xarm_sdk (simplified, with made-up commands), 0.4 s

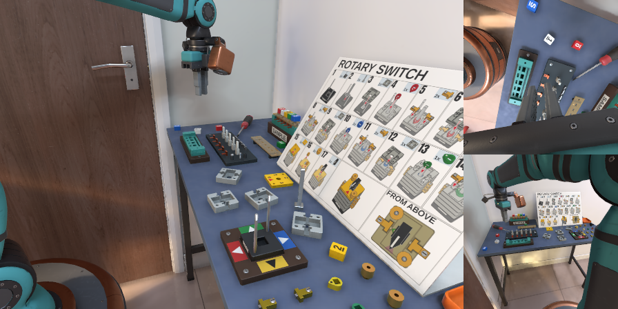R 560 370 950, -1 0 -100, 79 62 0, 14. Camera 487 -517 1119, 17 90 -40, 98 -19 0
arm.set_servo_cartesian([559.6, 370.3, 950.0, -179.8, -0.3, 128.1])
arm.set_gripper_position(109)

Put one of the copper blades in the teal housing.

arm.set_servo_cartesian([592.3, 353.3, 882.0, -179.9, 0.0, 107.4])
